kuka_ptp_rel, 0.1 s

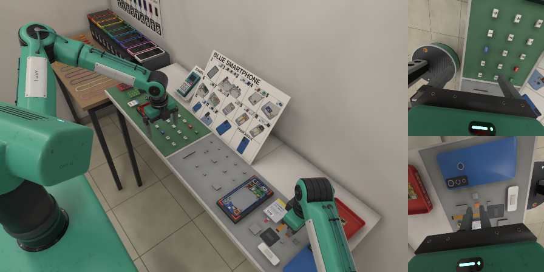R joints 67 39 -66 101 74 -101 145, 591 -195 46, 0 1 -100, -100 -2 0, 17. L joints -42 118 29 117 102 -67 -48, 486 387 86, 0 0 -100, 100 2 0, 110. Torso joints 605. Base. Camera 138 -329 839, 43 55 -71, 80 -61 1

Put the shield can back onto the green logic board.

R: PTP_REL {A1 -0.62, A2 0.70, A3 -0.05, A4 0.00, A5 -0.34, A6 0.63, A7 -0.69}
